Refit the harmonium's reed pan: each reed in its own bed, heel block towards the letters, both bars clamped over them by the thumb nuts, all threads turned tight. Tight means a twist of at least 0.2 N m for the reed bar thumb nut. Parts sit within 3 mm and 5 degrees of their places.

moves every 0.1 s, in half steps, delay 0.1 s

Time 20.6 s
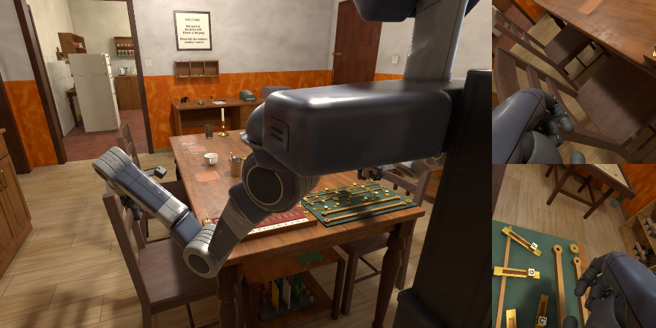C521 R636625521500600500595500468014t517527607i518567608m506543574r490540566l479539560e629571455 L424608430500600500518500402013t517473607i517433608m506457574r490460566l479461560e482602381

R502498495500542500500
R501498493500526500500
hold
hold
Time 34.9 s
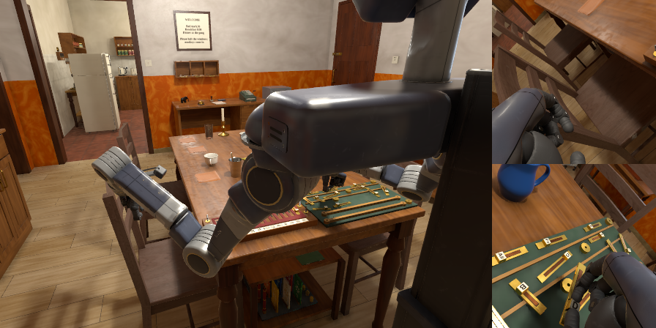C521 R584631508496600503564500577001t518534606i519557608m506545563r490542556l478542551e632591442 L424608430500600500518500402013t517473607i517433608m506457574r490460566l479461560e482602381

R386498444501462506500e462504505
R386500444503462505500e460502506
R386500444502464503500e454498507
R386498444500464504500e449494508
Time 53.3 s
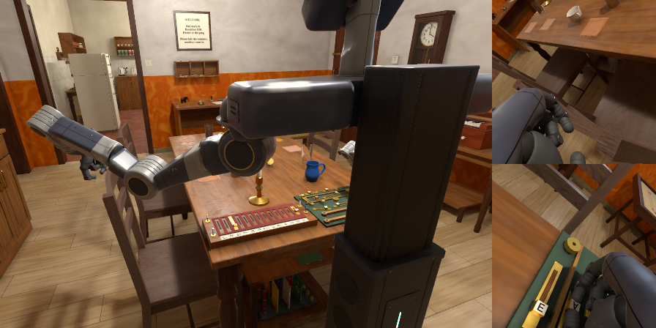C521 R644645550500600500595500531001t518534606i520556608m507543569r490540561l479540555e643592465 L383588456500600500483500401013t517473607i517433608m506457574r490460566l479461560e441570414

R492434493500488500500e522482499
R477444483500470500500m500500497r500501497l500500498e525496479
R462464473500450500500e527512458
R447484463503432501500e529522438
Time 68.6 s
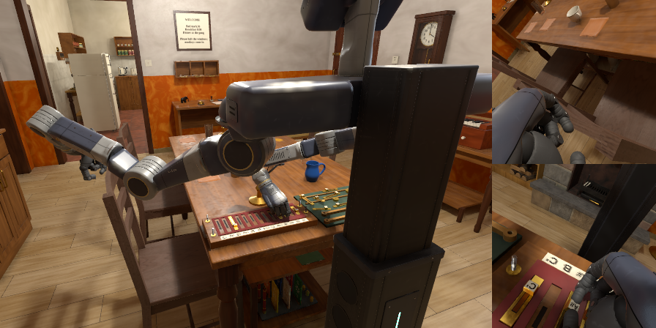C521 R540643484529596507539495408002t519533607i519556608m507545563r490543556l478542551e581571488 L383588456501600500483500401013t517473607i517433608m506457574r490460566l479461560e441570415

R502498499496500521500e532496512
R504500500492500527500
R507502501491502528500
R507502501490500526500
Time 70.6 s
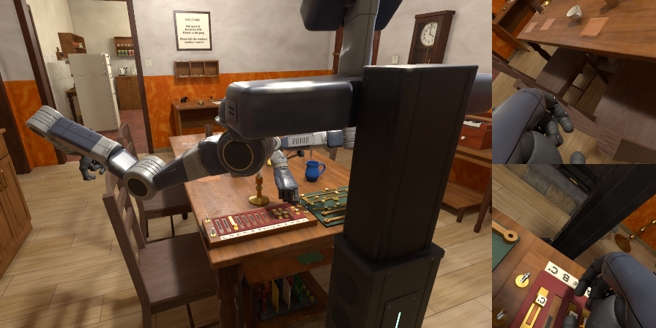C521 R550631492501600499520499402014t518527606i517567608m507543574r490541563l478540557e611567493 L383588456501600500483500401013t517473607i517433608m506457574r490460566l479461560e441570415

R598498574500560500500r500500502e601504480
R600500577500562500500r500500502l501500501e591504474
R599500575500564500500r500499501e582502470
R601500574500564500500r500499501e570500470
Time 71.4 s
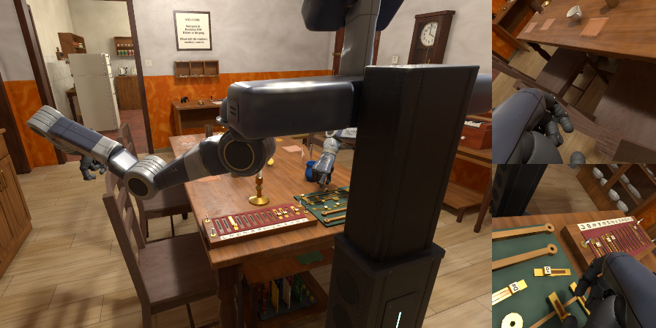C521 R594631526499600499430499429014t517527606i517567608m507543574r490540566l479539560e644568482 L383588456500600500483500401013t517473607i517433608m506457574r490460566l479461560e441570414

R579512559502550499500e510500494
R555528541502534499500
R531540524502518499500
R512538509502508499500
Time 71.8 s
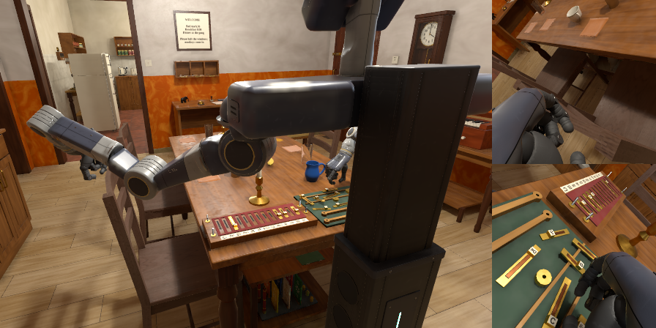C521 R607637536499600499413499451014t517527606i517567608m507543574r490540566l479539560e645569481 L383588456500600500483500401013t517473607i517433608m506457574r490460566l479461560e441570414

R503526501
R501512497
hold
R501500497
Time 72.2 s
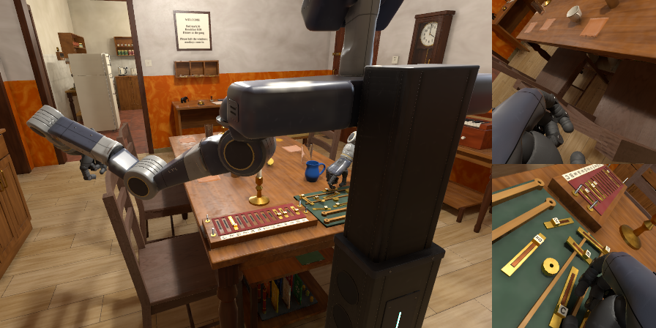C521 R607641537500600500412500452014t517527606i517567608m507543574r490540566l479539560e643571481 L383588456500600500483500401013t517473607i517433608m506457574r490460566l479461560e441570414

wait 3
R499498498
hold
R499498498
hold
hold
R499512498i500499499
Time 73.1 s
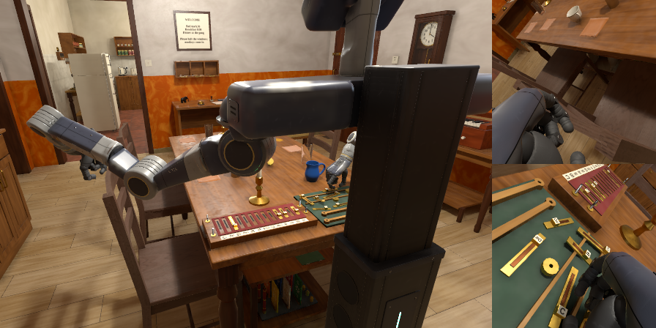C521 R607641537500600500412500452014t517527606i517567608m507543574r490540566l479539560e643571481 L383588456500600500483500401013t517473607i517433608m506457574r490460566l479461560e441570414

R499526498500498500500
R499530498t500503499i500497499m500500499r500500499l500500499
R499528498t500502500i500498500m499500500r500501500l500499500
R501522497t500503499i500498499r500500499l500500499
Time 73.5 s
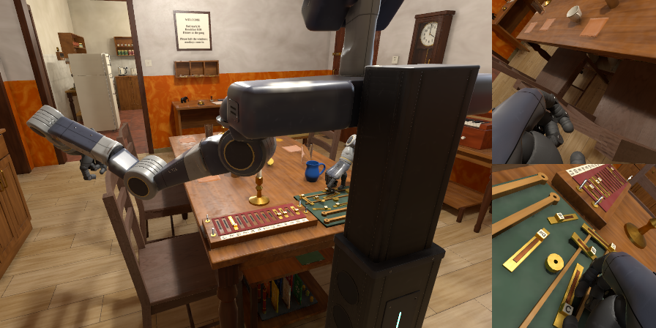C521 R607646537500600500413500451011t517528606i517565607m507543574r490540566l478539559e640573482 L383588456500600500483500401013t517473607i517433608m506457574r490460566l479461560e441570414

R501512497t500502501i500498501m500500501r500500501l501500500
Rt500503501i500496501
R501500497t500503501
Rt500503500i501495500
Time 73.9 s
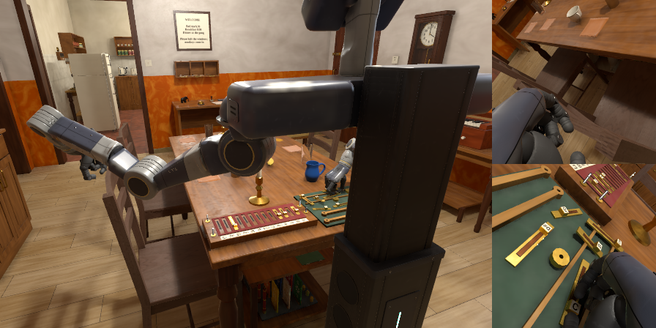C521 R606649537500600500413500451007t518531607i518563608m506543574r490540566l479539559e639574482 L383588456500600500483500401013t517473607i517433608m506457574r490460566l479461560e441570414

Rt500498499i501495500
Ri501495500
Ri500496501
Ri500496500
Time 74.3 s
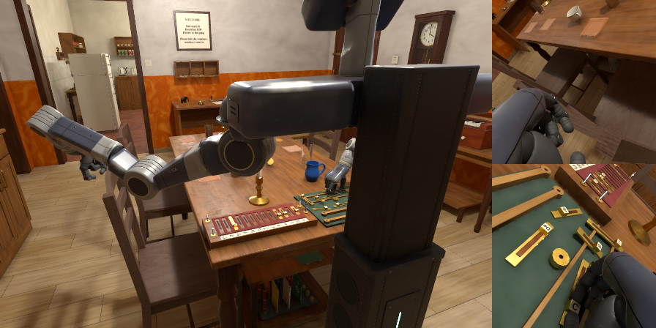C521 R606649537500600500413500451005t518530606i519557607m506543574r490540566l479539559e639574482 L383588456500600500483500401013t517473607i517433608m506457574r490460566l479461560e441570414

Ri500496500
Rt500503500i500498499m500500499r500500499
Rt501507498i501496497m500500497r500500497l500500498
Rt501510497i502494496
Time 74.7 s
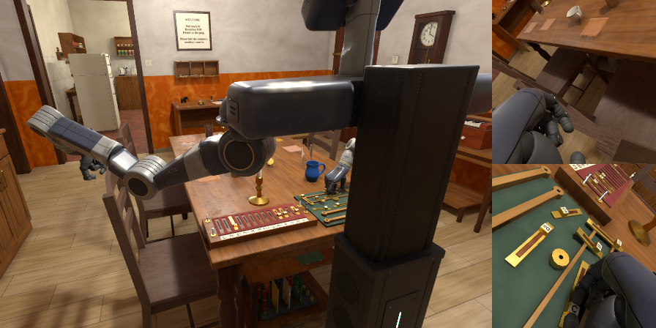C521 R607649537500600500413500452003t518531606i519555607m507543573r490540565l479539559e639574482 L383588456500600500483500401013t517473607i517433608m506457574r490460566l479461560e441570414

Rm500500497r500500497l500500497
R501496497t500508496i501490495m500500497r500500497
R501488497m500500497r500500497l501501498
R502472499m500500497r500500497l501501498
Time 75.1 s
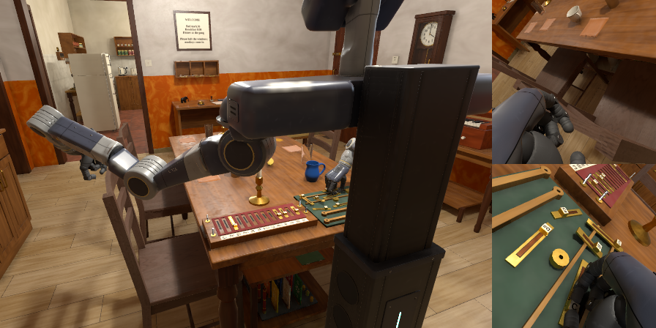C521 R607648537500600500413500451002t518533607i518556608m507543570r490540562l479539556e639574482 L383588456500600500483500401013t517473607i517433608m506457574r490460566l479461560e441570414

R501456497e517478502
R494440494500502500500m500500497r500500497l500500498
R484432488500506500500
R460446474497516499500m500500497r500501497l500500498
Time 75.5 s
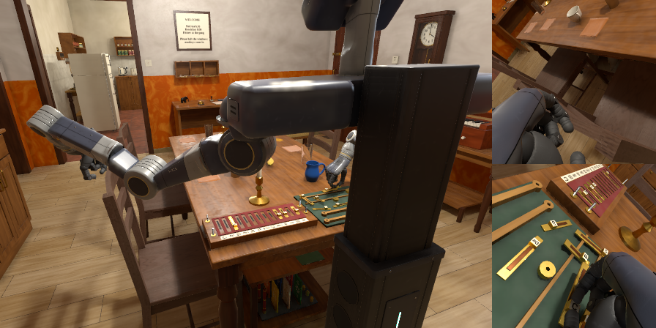C521 R605636536500600500412500453001t518533607i518556609m507543566r490540559l479540553e646569480 L383588456500600500483500401013t517473607i517433608m506457574r490460566l479461560e441570414

R433466457497528499500e537506468
R409482443497536499500e532518464
R394494433496542500500m500501498r499501499l500501499e523526464
R388498430496546500500e513526470
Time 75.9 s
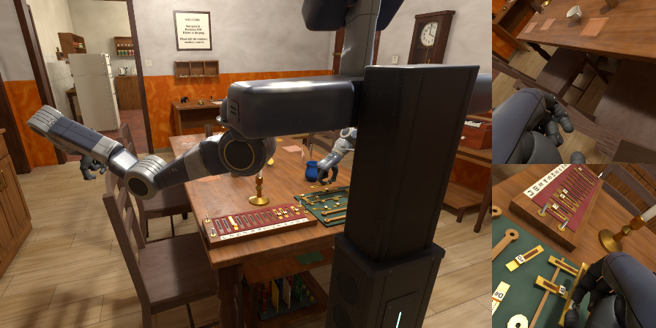C521 R586631524502600498402501478001t518533607i518556609m507544564r490541557l479540552e653573472 L383588456500600500483500401013t517473607i517433608m506457574r490460566l479461560e441570414

R388498430496548500500e505520481
R388498430495548503500m500501500r500502499l500501499e495514496
R388500430495546503500
R388500430497546502500
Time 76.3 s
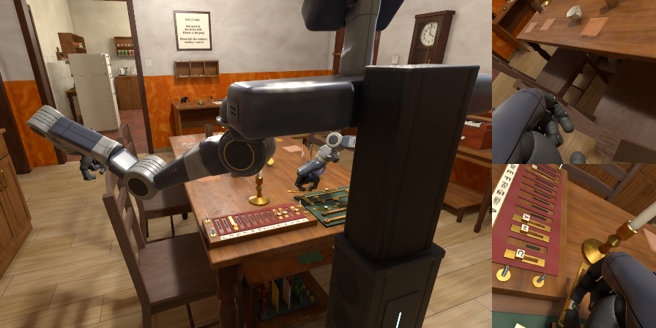C521 R560631509500600494401501514002t518533607i519556609m507545563r490543556l478542551e653576471 L383588456500600500483500401013t517473607i517433608m506457574r490460566l479461560e441570414

R387498428497546502500
R387498428497546502500
R388498430497548502500
R389498432497548504500
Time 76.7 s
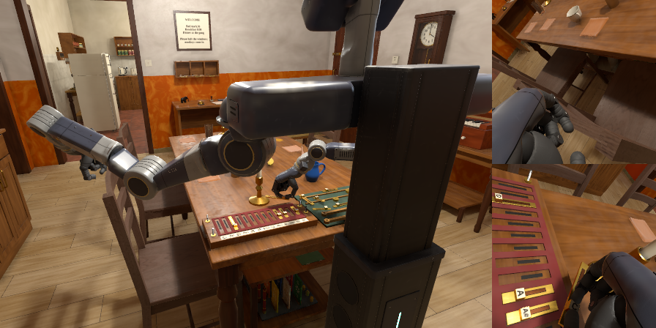C521 R535631493497600491412501547002t518533607i519556609m507545563r490543556l478542551e638584476 L383588456500600500483500401013t517473607i517433608m506457574r490460566l479461560e441570414

R391498432497548504500
R391500432497548504500
R391502432497546504500e356532496
R393502431497546504500e352512493
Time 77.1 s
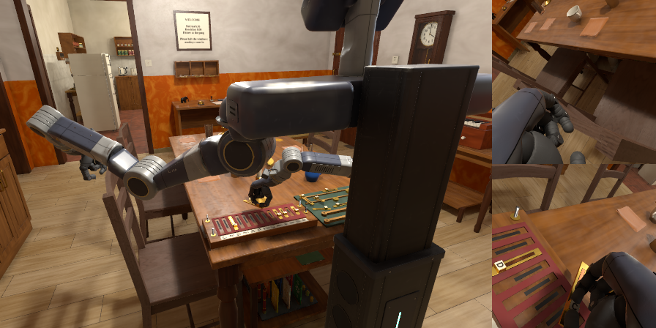C521 R509631477491599491434501575002t518533607i519556609m507545563r490543556l478542551e608596476 L383588456500600500483500401013t517473607i517433608m506457574r490460566l479461560e441570415

R395500435497546504500e351500482
R401504438497542504500e361490472
R411508442497538506500e379486464
R436520455497528511500e426496466
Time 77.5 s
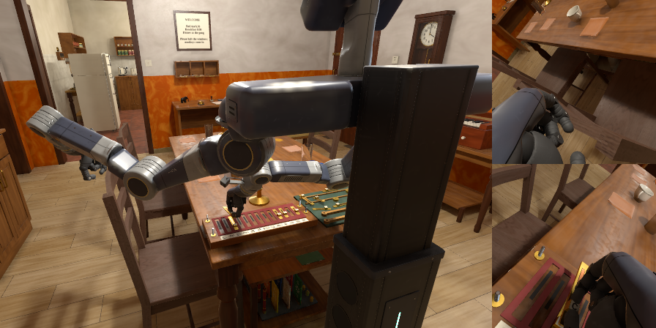C521 R486632464485599492461502592002t518533607i519556609m507545563r490543556l478542551e578594470 L383588456500600500483500401013t517473607i517433608m506457574r490460566l479461560e441570415

R466532471495518516500e474510473
R489532488494508515500
R501524497497502511500
R503512501
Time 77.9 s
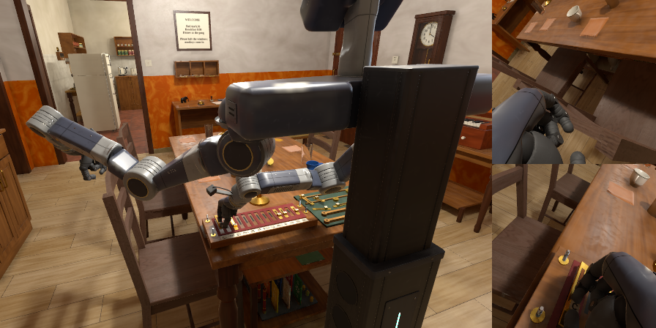C521 R481639460475596491469501595002t518533607i519556609m507545563r490543556l478542551e576597466 L383588456500600500483500401013t517473607i517433608m506457574r490460566l479461560e441570415

R502502499499500503500
R502498499
hold
hold
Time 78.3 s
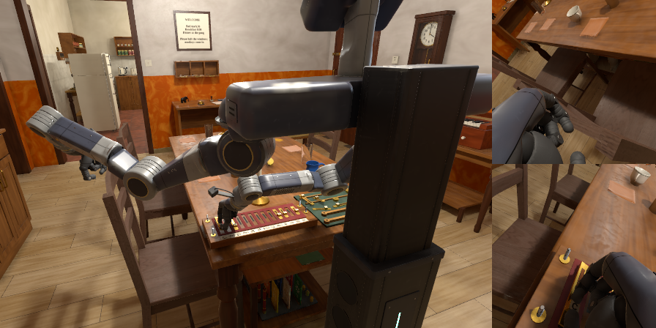C521 R481639460474596490469501595002t518533607i519556609m507545563r490543556l478542551e577597466 L383588456500600500483500401013t517473607i517433608m506457574r490460566l479461560e441570415

hold
hold
R504498500
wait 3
R502498499503496498500
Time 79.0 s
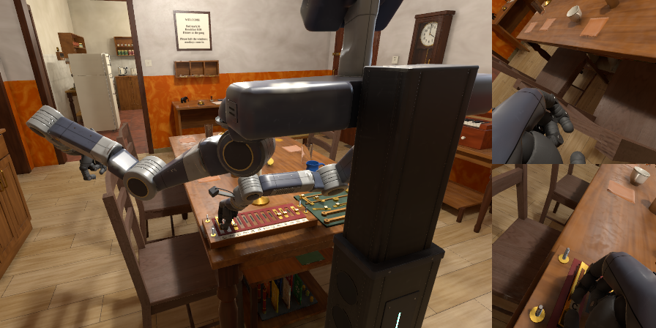C521 R481639460474596490469501595002t518533607i519556609m507545563r490543556l478542551e577598466 L383588456501600500483500401013t517473607i517433608m506457574r490460566l479461560e441570415

R501500502506494499500
R501500502504496500500
R503502498
R503504498
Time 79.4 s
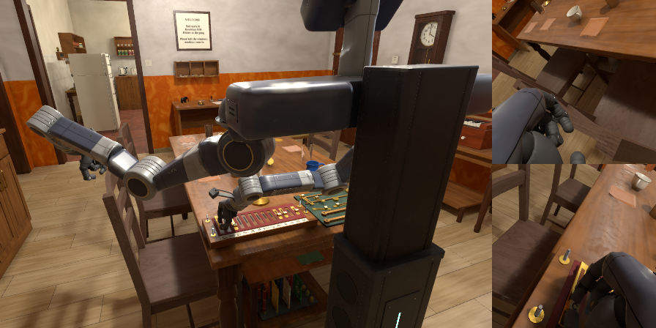C521 R481639461475597492466499594002t518533607i519556609m507545563r490543556l478542551e577597466 L383588456501600500483500401013t517473607i517433608m506457574r490460566l479461560e441570415

R502506499
R502506499
R503506498t499507496i502489493
R503506501503498501500
